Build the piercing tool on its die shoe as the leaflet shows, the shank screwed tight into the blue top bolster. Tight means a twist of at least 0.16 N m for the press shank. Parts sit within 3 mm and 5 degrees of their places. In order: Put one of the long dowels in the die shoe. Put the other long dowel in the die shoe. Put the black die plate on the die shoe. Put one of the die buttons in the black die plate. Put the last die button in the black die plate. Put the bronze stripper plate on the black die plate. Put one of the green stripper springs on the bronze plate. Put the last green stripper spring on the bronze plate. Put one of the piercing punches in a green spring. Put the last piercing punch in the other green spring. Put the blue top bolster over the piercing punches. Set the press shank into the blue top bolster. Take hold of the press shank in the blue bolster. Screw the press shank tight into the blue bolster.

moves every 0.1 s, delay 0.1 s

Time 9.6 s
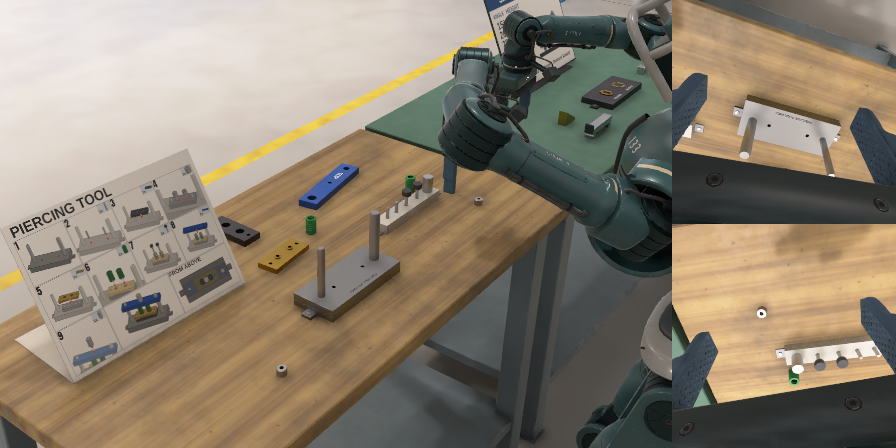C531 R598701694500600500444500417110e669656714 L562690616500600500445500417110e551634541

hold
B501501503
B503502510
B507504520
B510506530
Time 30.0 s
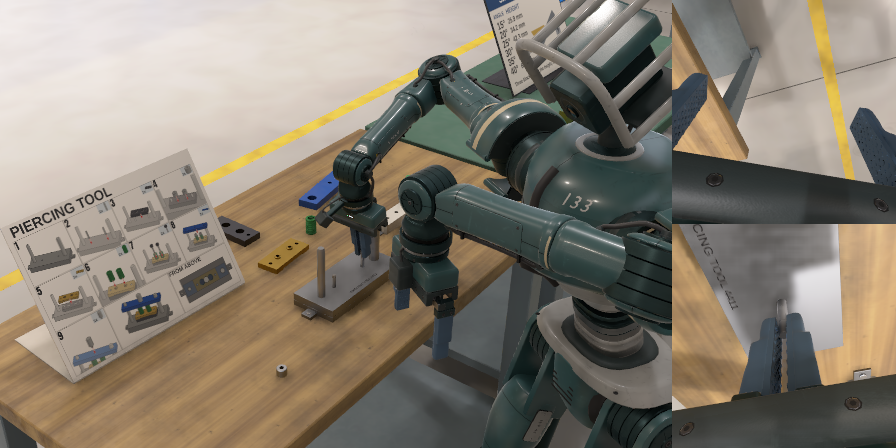C531 R517748642512598515422500562006e558670687 L532690502500600500536500407110e586634450

R500506500
R500507500
R500506500500500500510
R500504500
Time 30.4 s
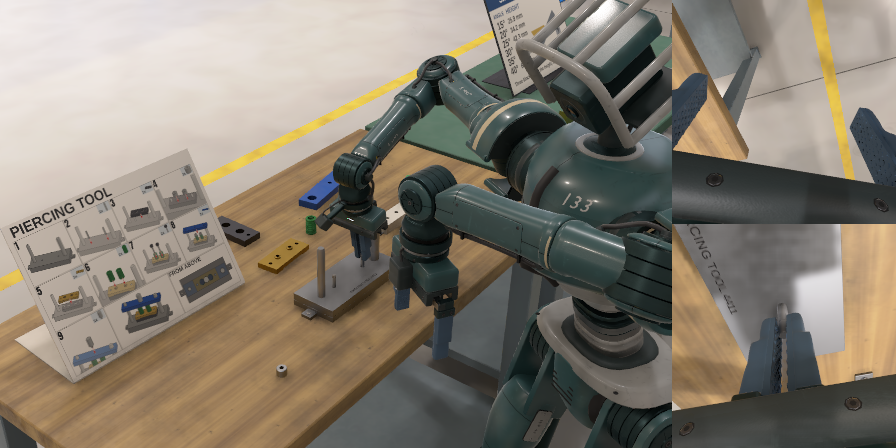C531 R518750642512598515422499562006e557670687 L532690502500600500536500407110e586634450

hold
hold
hold
hold
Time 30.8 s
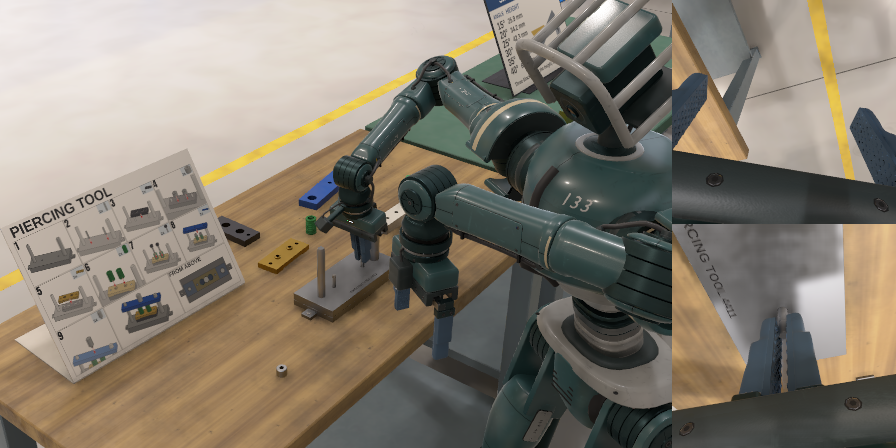C531 R518751642512598515422499562006e557670687 L532690502500600500536500407110e586634450

hold
hold
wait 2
R500493500
R498485501499501500500
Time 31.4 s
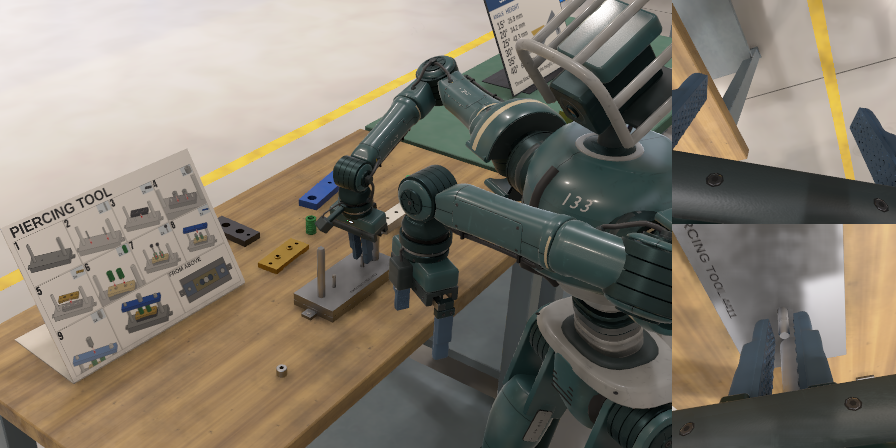C531 R518751642512598515422499562016e557670687 L532690502500600500536500407110e586634450

R488479507498507501500
R476479515497515503500
R464488522496522504500
R456498527495526506540
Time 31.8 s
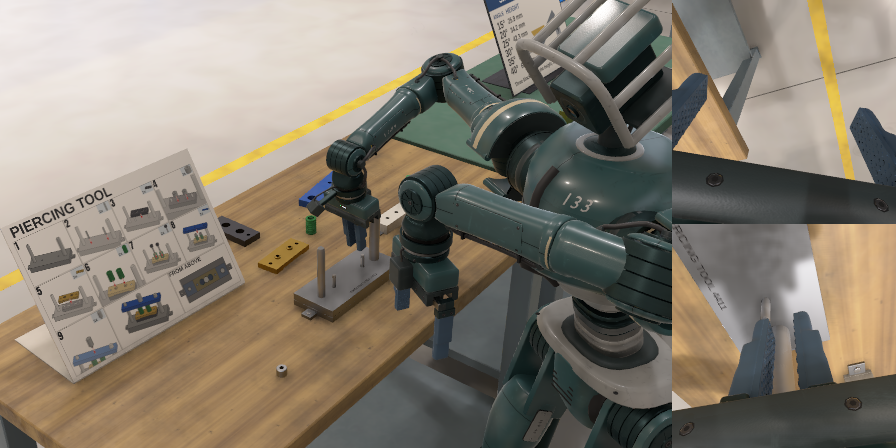C531 R513744645511599512429500570016e559669688 L532690502500600500536500407110e586634450

R452504528495527507540
R452504529496528507540
R453504528497528507540
R453504528498528508534
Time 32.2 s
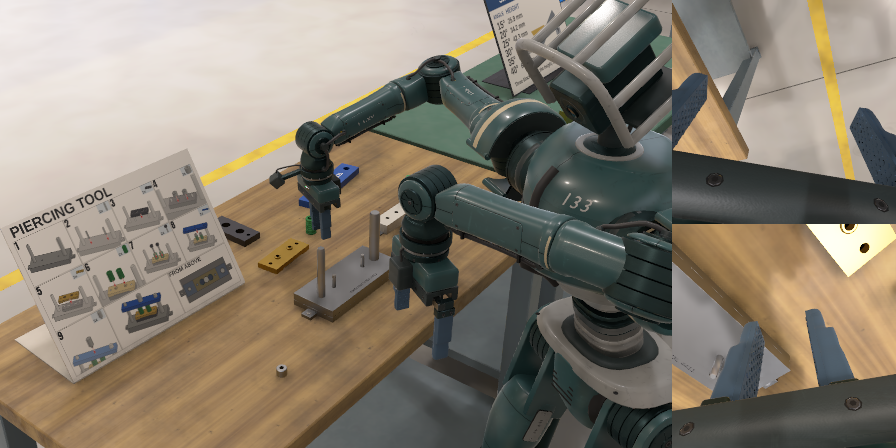C531 R493744657505600502461500592038e556670687 L532690502500600500536500407110e586634450

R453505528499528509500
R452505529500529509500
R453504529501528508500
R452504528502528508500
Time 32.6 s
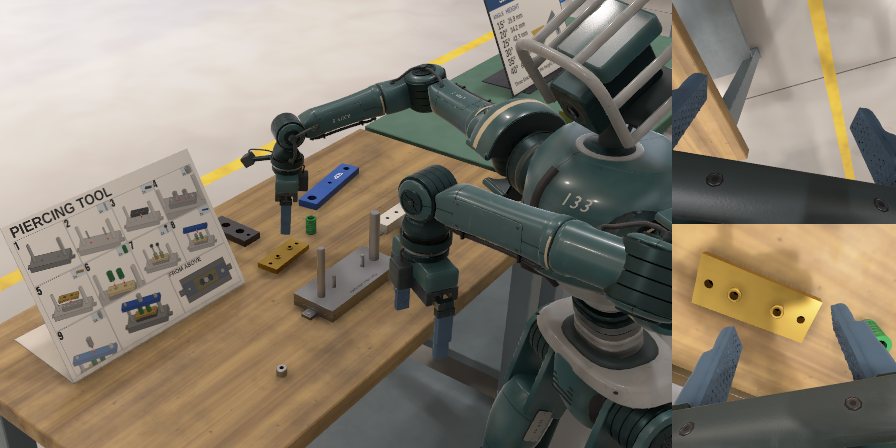C531 R473746669494600500502500600072e549674684 L532690502500600500536500407110e586634450

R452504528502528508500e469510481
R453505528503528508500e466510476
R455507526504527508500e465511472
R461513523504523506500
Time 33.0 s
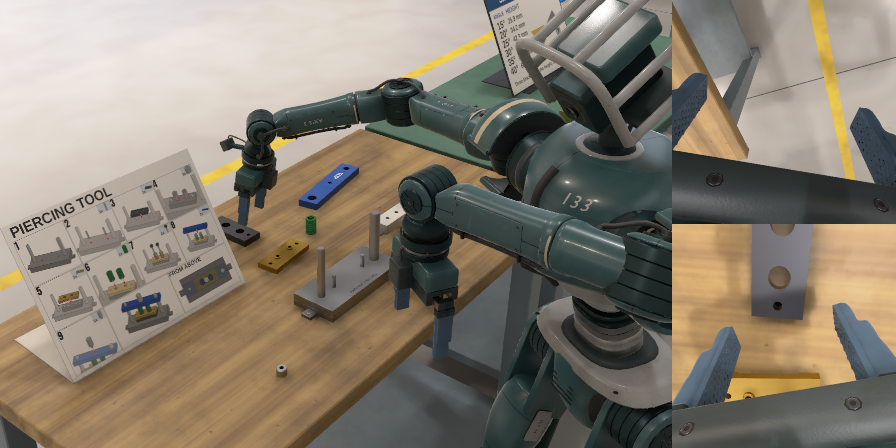C531 R454747682484599507542501591072e536679676 L532690502500600500536500407110e586633450

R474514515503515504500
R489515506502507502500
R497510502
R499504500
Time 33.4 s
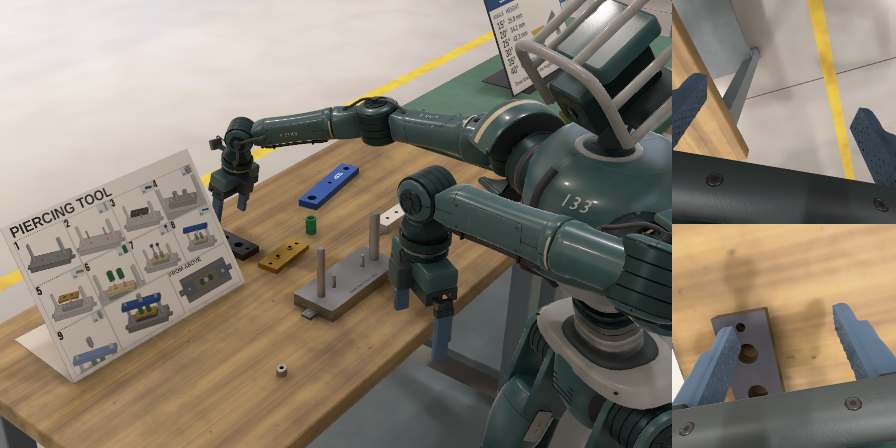C531 R443753688481597514562501579072e525684665 L532690502500600500536500407110e586634450

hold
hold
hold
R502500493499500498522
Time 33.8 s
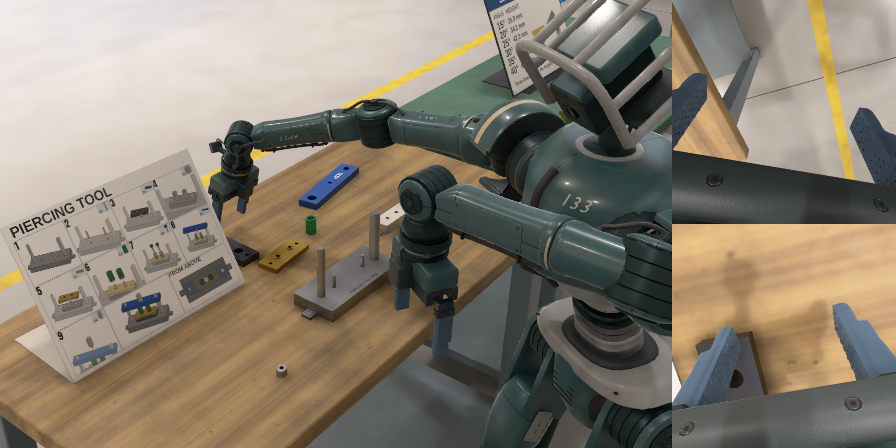C531 R442754688481597515562500578072e524684664 L532690502500600500536500407110e586634450

R505500484497501495500
R509500470493501491500
R512501461491502489500
R511509463491502489500
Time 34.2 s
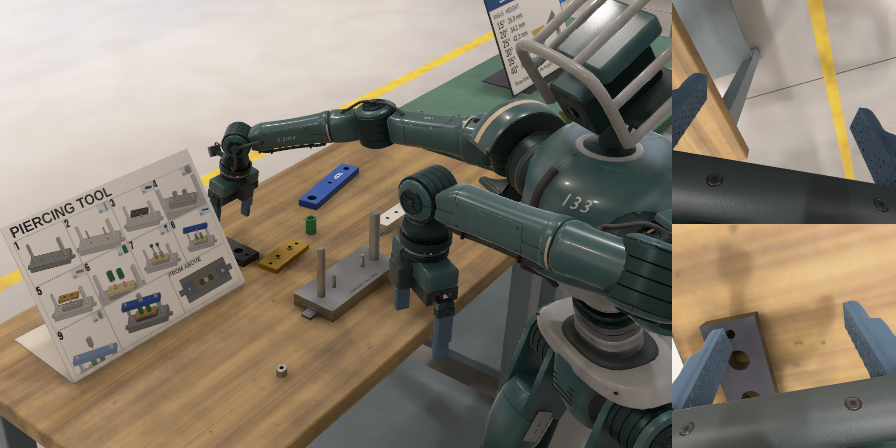C531 R444754682488599510563500578091e523684663 L532690502500600500536499407110e586634450

R509517472493501491500
R506520484496500495500
R502516495
R500510500
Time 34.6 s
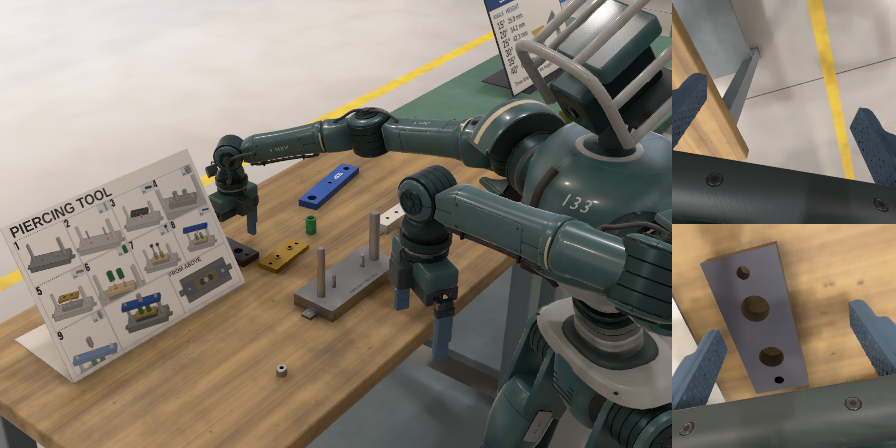C531 R448760670500600501564500577094e520687658 L532690502500600500536499407110e586634450

hold
R500500500
hold
hold
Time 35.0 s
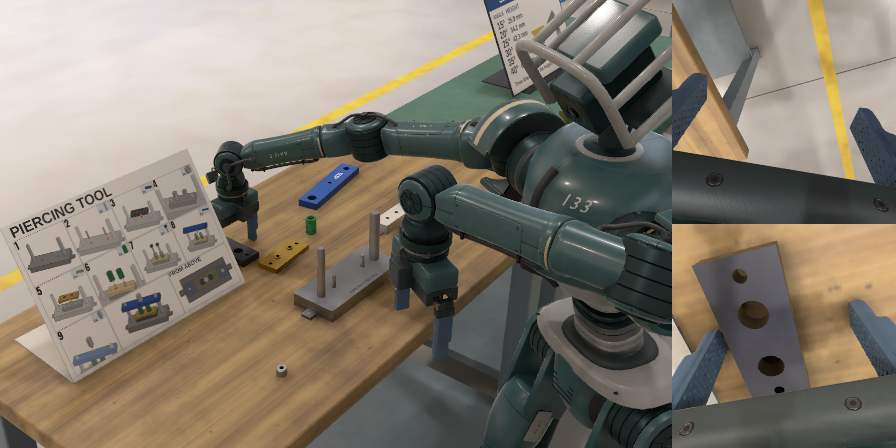C531 R448762670500600500564500577094e520688657 L532690502500600500536499407110e586634450

R501500500
R501500499500500500460
R501501499500500500460
R500500500500500500460
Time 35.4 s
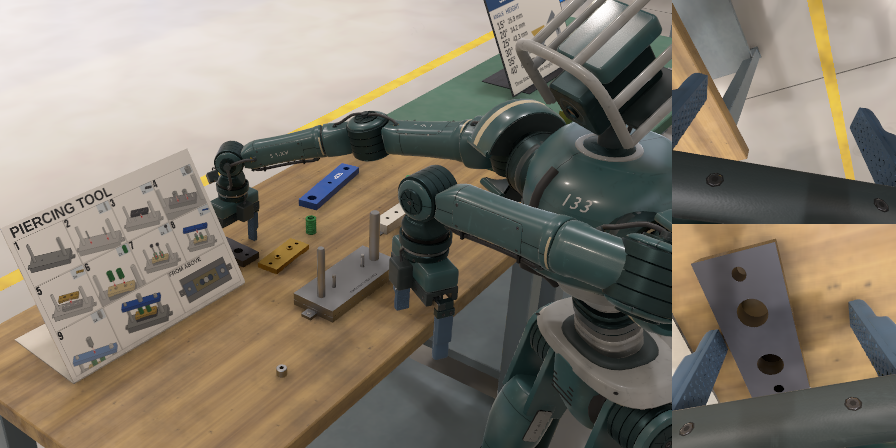C531 R448762669500600500564500577090e520688658 L532690502500600500536500407110e586634450

R500500500500500500460
R500500501500500500460
R501500501500500500460
R501500501500500500460
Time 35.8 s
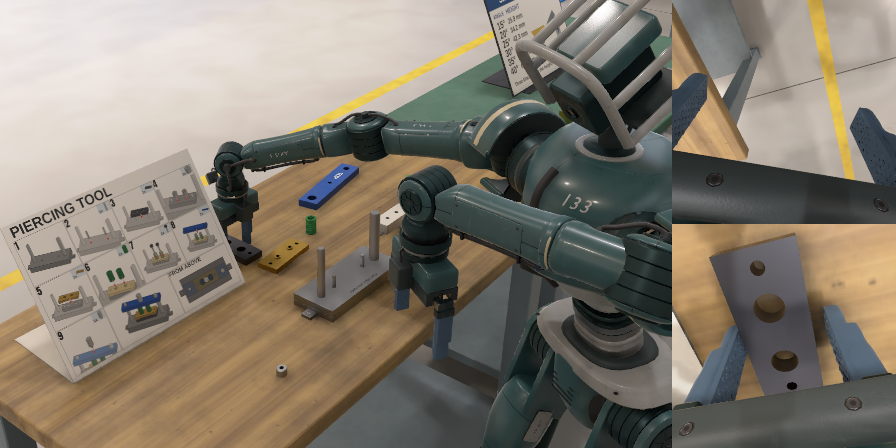C531 R448762669500600500564500577054e520688658 L532690502500600500536500407110e586634450

R500500500500500500490
R500499500500500500490
R500494500500500500490
R502486499500498500500
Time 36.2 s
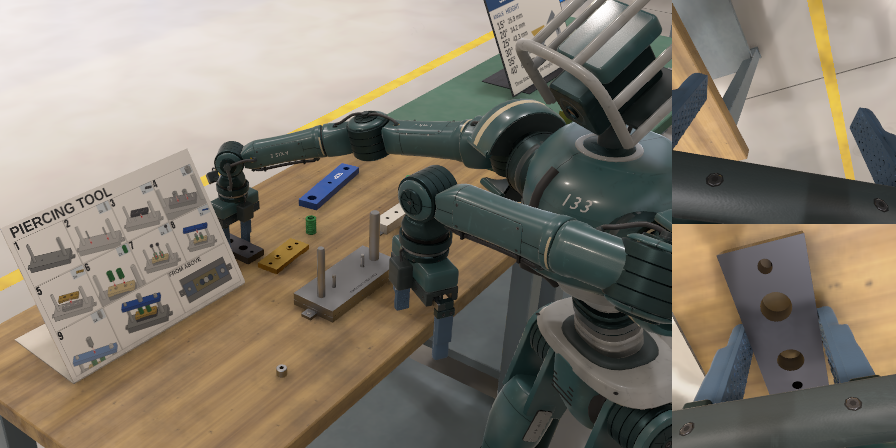C531 R448762669500600500564500577050e520688658 L532690502500600500536499407110e586634450

R509476494500490500500
R519472487500482500500
R529475483500474500500
R534481480499470500500
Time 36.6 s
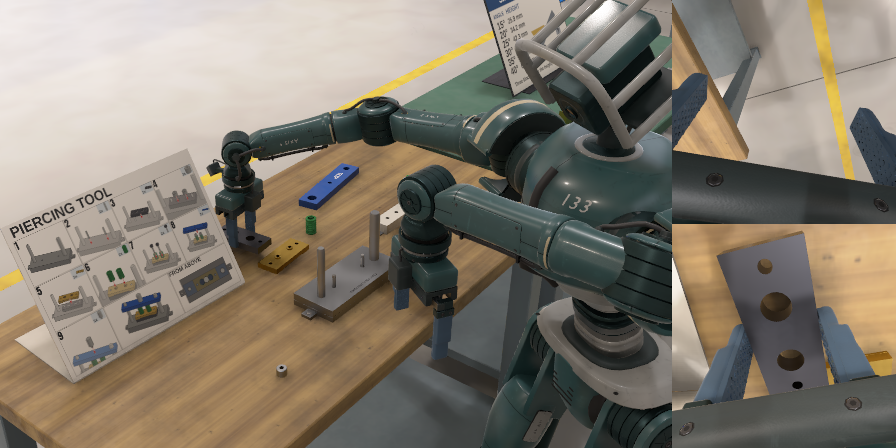C531 R454754666500600501549499587050e526684666 L532690502500600500536499407110e586634450

R536485479499468500500
R536487478500467500500
R536487478500467500500
R536487478500467500500
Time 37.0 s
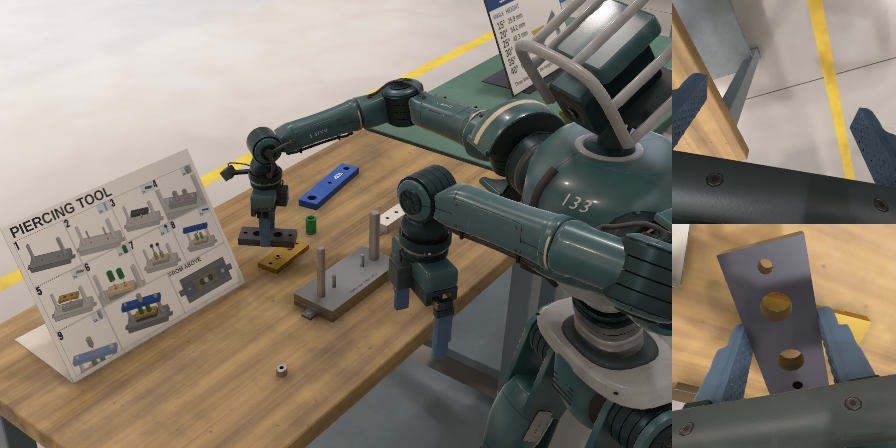C531 R469748657500600501504499600050e538678677 L532690502500600500536499407110e586634450

R536487478500467499500
R536486478500467499500
R535486478500467500500
R535487479499467500500
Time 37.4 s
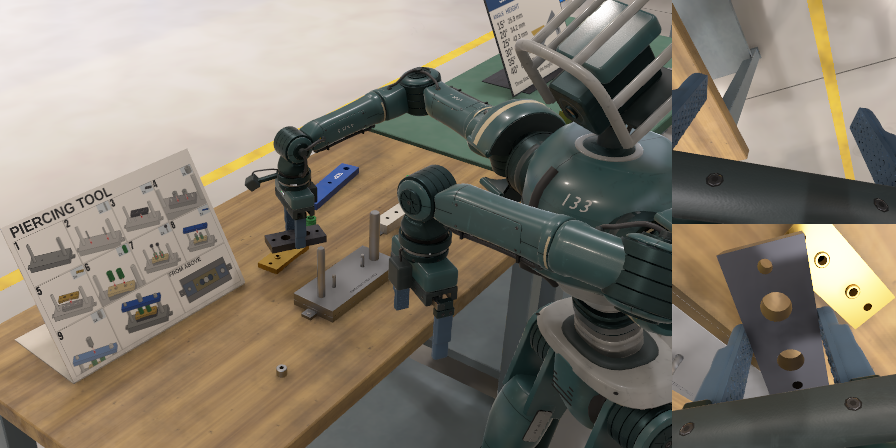C531 R484744648500600501457499590050e547675683 L532690502500600500536499407110e586634450

R533491480499469500500
R530497481500473500500
R519505488500482500500
R508510494500492499500
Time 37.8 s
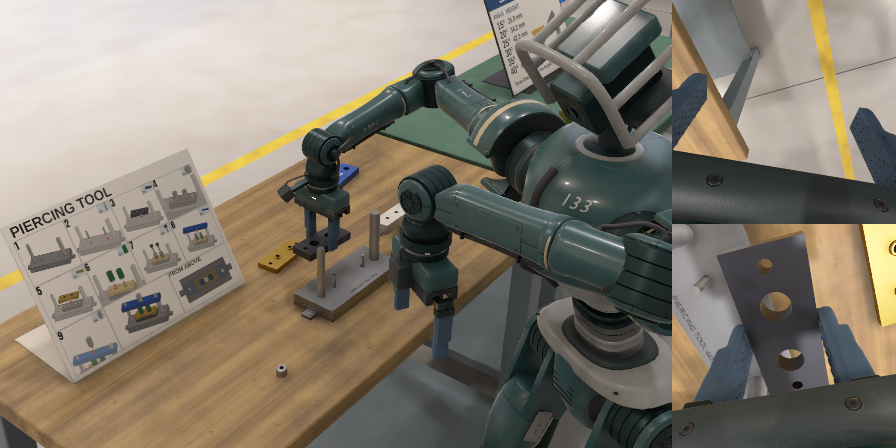C531 R497742640500600500424499565050e554672686 L532690502500600500536499407110e586634450

R502507499
hold
hold
hold
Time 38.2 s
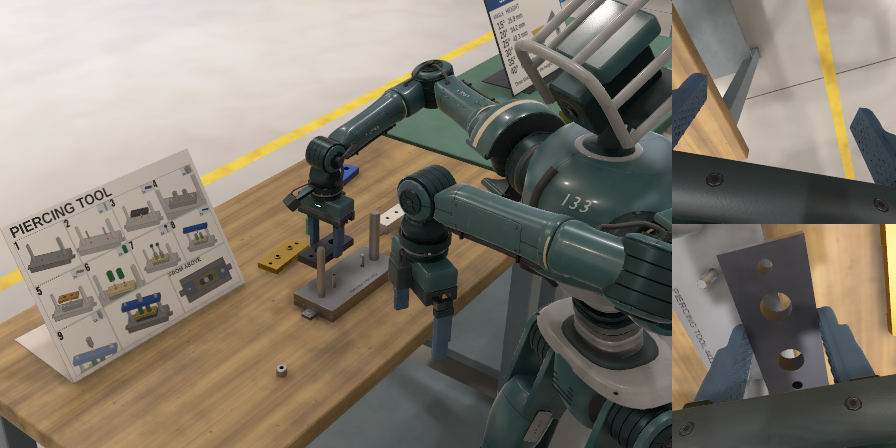C531 R498745639500600500422500563050e554672686 L532690502500600500536499407110e586634450

hold
R506498496
R513498491500500501500
R523498486
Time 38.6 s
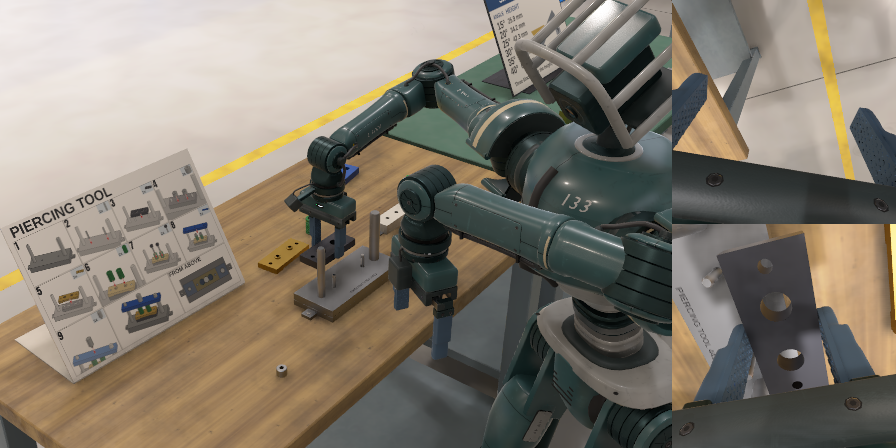C531 R500745638500600500422500563050e554672686 L532690502500600500536499407110e586634450

R528499484
R521503488
R510506494
R503506498
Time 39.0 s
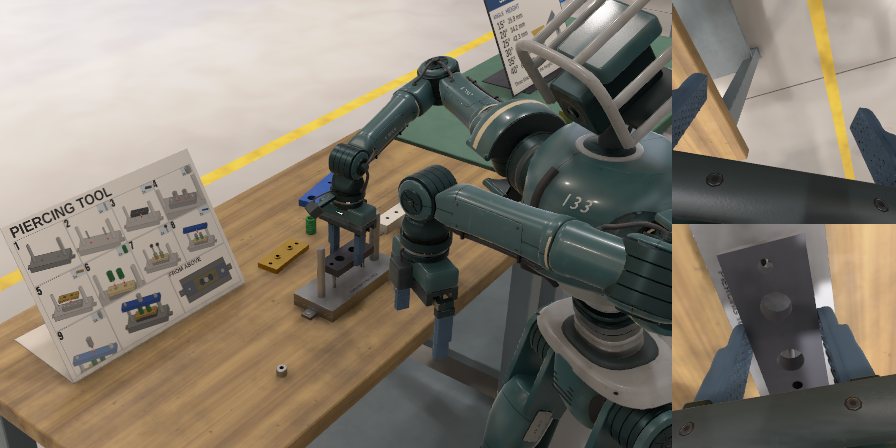C531 R509746633499600500422499563050e557670687 L532690502500600500536499407110e586634450

R501504499
hold
hold
hold
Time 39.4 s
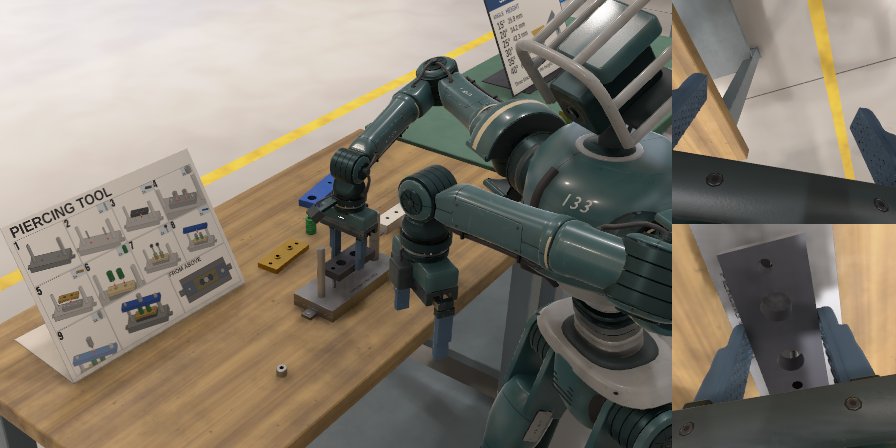C531 R509748632499600500422500563050e556671687 L532690502500600500536500407110e586634450

R500505500
R500511500
R501516501
R500519500500500500511
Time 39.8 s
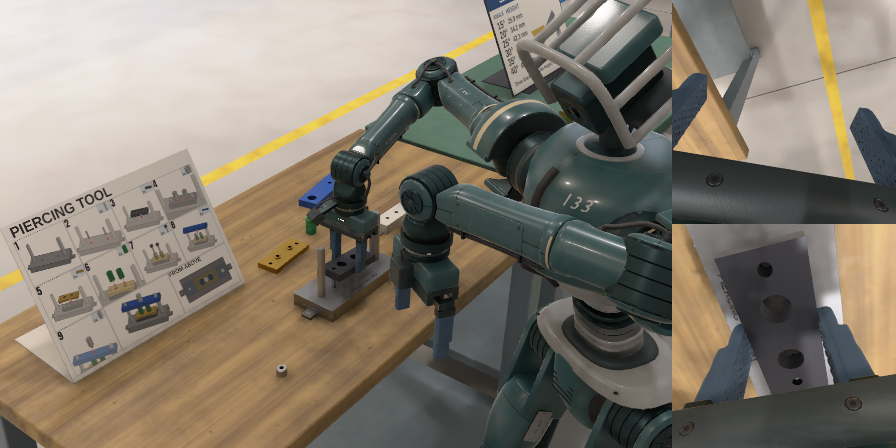C531 R510750633500600500422500563049e556671687 L532690502500600500536500407110e586634450

R499510499
hold
hold
hold
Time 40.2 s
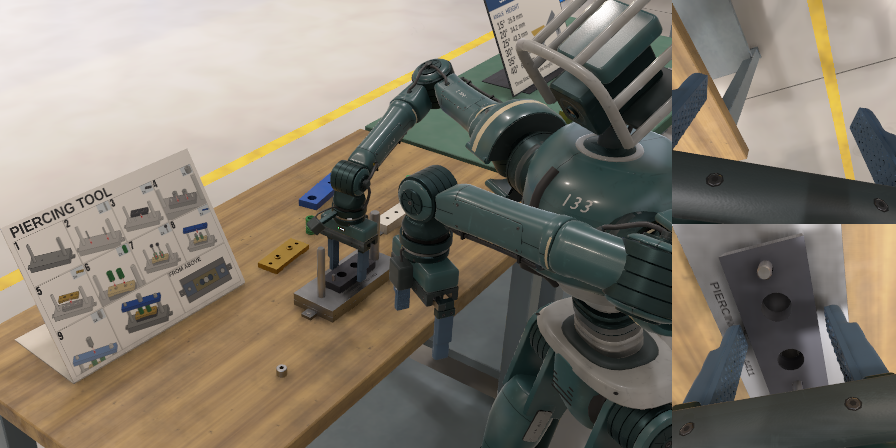C531 R509754632499600500422499562060e555672686 L532690502500600500536500407110e586634450

hold
hold
R500493500
R500485498
R503479486
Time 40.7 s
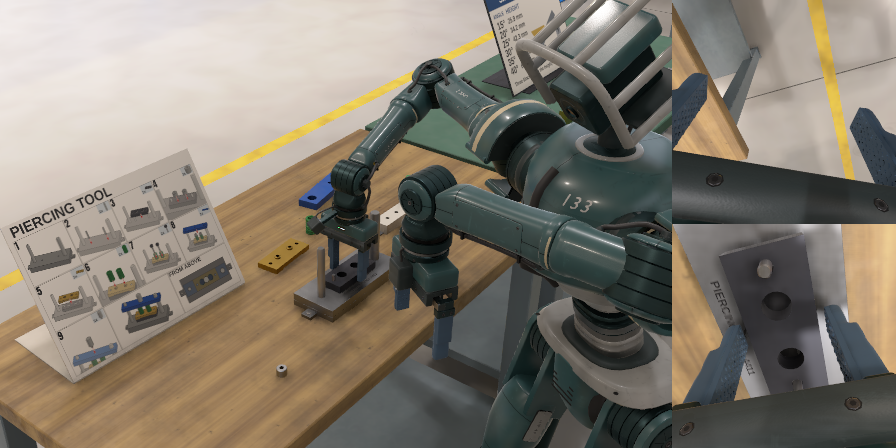C531 R509753632499600499422500563060e555671686 L532690502500600500536499407110e586634450

R507479471
R509486456
R510494448501500499478
R509499444e453518473
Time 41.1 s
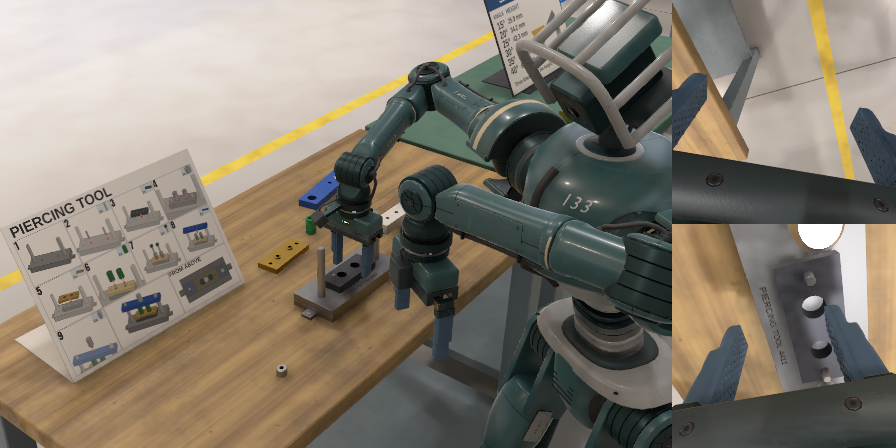C531 R512745622499600500422499563060e550674684 L532690502500600500536499407110e586634450

R505499444500500500500
R498499444
R492500446
R482499448
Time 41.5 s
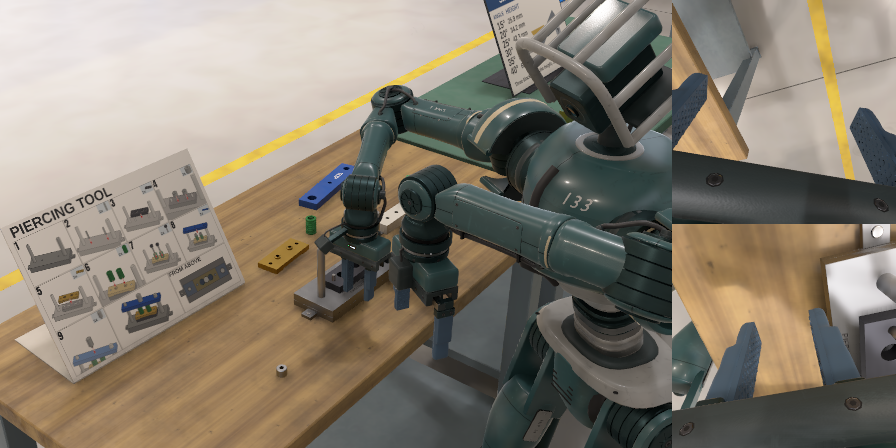C531 R513745598499600500422499563038e530682671 L532690502500600499536499407110e586633450

R473499453
R464499459e474505459
R458498465e479500463
R454499469
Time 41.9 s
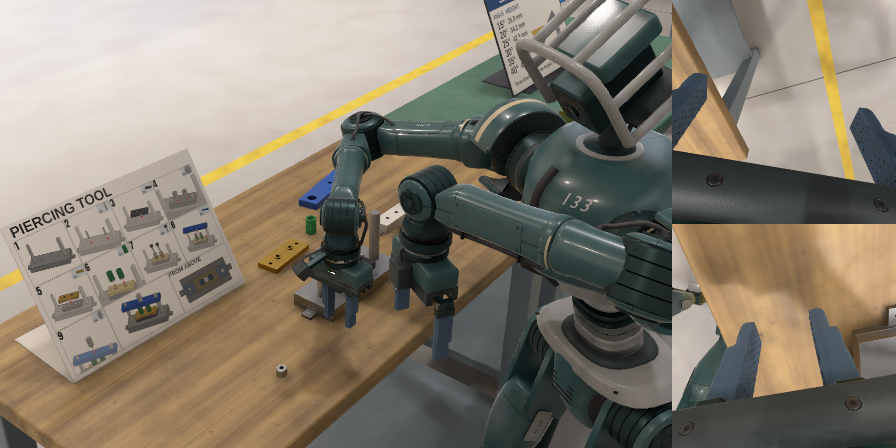C531 R503745578500600501422499563038e516686652 L532690502500600499536499407110e586634450

R453502472500500500500
R458512477
R466522482
R480525490
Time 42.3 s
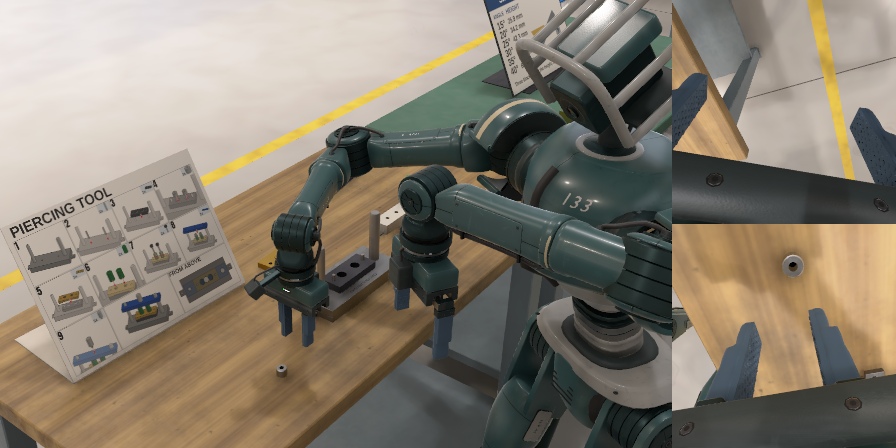C531 R484746566500600501422500563038e509687636 L532690502500600499536499407110e586634450

R492521497
R499512501
hold
hold
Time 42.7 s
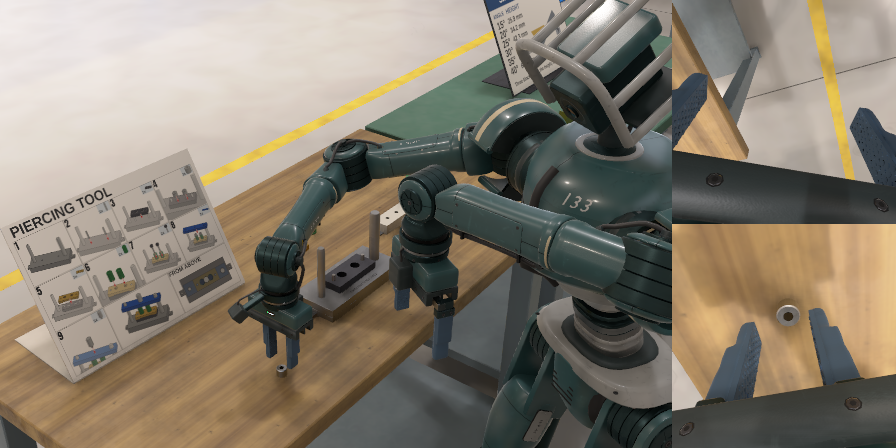C531 R479755563500600501422500563038e509691631 L532690502500600499536499407110e586634450

hold
R499506501
R498512503
R499515503
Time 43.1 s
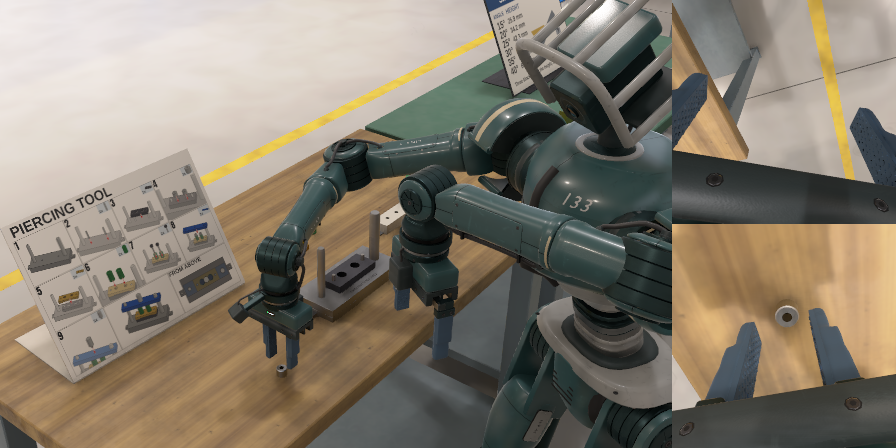C531 R479755564500600501422499563038e509691631 L532690502500600500536500407110e586634450

R500513501
R500508500499500500500
hold
hold
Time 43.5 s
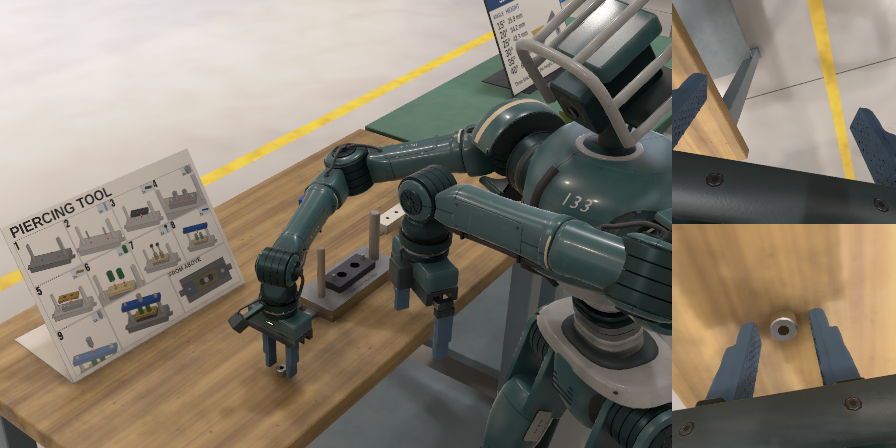C531 R478761564500600500422500563038e509693631 L532690502500600500536500407110e586634450

hold
R500500500500500500462
hold
hold
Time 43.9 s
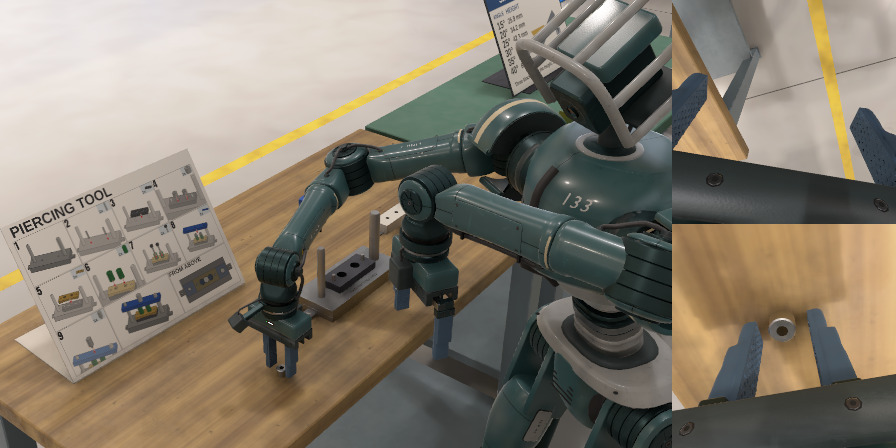C531 R478761564500600500422500563031e509693632 L532690502500600500536500407110e586634450

hold
hold
hold
R500496500
R500490500
